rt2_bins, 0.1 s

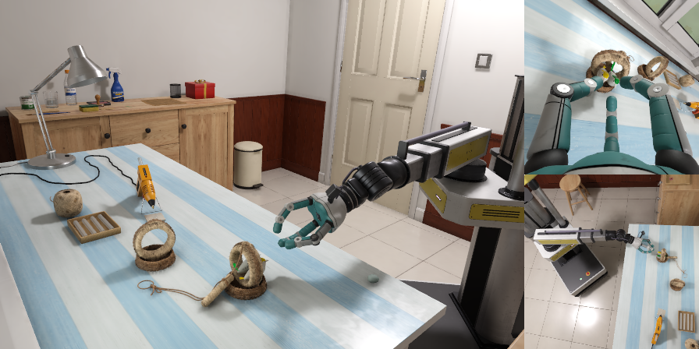R 623 569 98, 77 50 -39, 56 -82 6, 29, tips 0 -23 147, 20 11 147, -20 11 146. Camera 615 1309 498, 8 -94 -33, -99 -10 4

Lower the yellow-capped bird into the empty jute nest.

0 128 128 120 127 129 128 202 128 128 128 128 128 128 128 128 128
